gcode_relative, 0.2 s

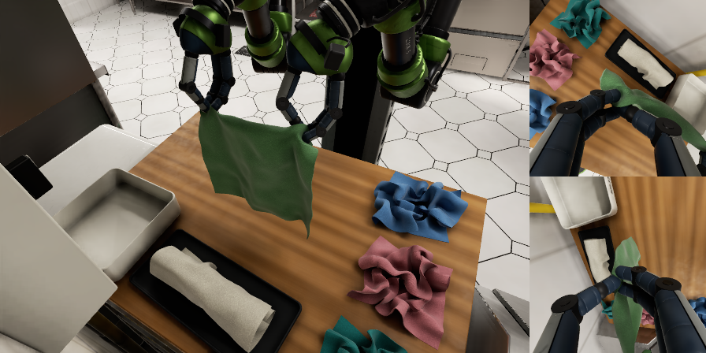R 611 -92 295, 30 0 -95, -94 17 -30, 0, tips 0 -5 142, 12 6 144, -12 6 144. L 610 94 296, 42 0 -91, 43 -88 20, 0, tips 0 2 141, 12 -5 145, -12 -2 143. Base. Camera 960 251 600, -57 -39 -72, -50 87 -7

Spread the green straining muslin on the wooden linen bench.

G4 P0
